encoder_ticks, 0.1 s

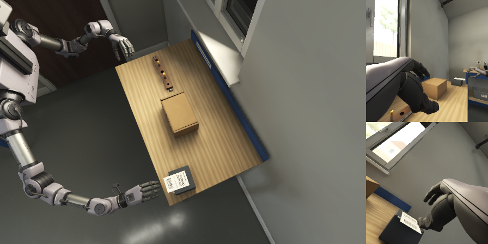R joints 14 60 65 155 -33 -96, 608 -593 941, 83 17 -53, 52 10 85, 42, tips 15 19 125, 23 75 125, 5 76 125, -13 76 122, -34 76 109. L joints 13 21 124 76 -61 5, 513 126 1007, 12 -83 -55, -76 28 -59, 68, tips 15 -6 124, 24 -88 126, 5 -88 125, -14 -88 122, -36 -86 109. Torso joints 363. Base. Camera 768 -706 2026, 2 36 -93, 99 -14 -3
2211,2731,2789,3812,1675,957,42,15,19,125,23,75,125,5,76,125,-13,76,122,-34,76,109,2197,2282,3461,2913,1357,2101,68,15,-6,124,24,-88,126,5,-88,125,-14,-88,122,-36,-86,109,363,0,0,2048

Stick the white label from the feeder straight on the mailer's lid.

2234,2706,2755,3787,1653,950,32,15,25,125,23,70,125,5,71,125,-13,71,122,-33,71,109,2198,2283,3460,2914,1357,2102,67,14,-6,124,24,-88,126,5,-89,125,-14,-88,122,-37,-86,109,363,0,0,2048
